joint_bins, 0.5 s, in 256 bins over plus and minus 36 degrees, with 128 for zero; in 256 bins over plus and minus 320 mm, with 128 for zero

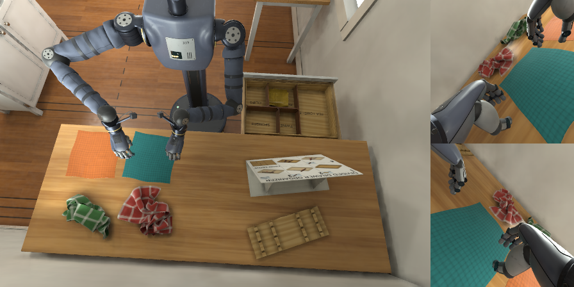R joints 84 65 -101 114 52 -47 50, 532 -251 241, 1 1 -100, 96 26 2, 38, tips 15 21 125, 21 73 126, 4 74 126, -13 74 121, -27 76 109. L joints 40 8 -49 104 16 -89 33, 528 -32 237, 3 0 -100, -93 37 -3, 38, tips 15 -21 124, 21 -73 126, 4 -73 125, -13 -74 122, -27 -75 109. Torso joints 744. Base. Camera 790 173 1202, -30 0 -95, -4 100 1

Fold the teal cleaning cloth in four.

116 131 133 132 96 104 183 100 128 128 128 128 128 128 128 128 128 128 128 128 128 128 128 130 107 123 102 99 124 158 100 128 128 128 128 128 128 128 128 128 128 128 128 128 128 128 128 128 128 128
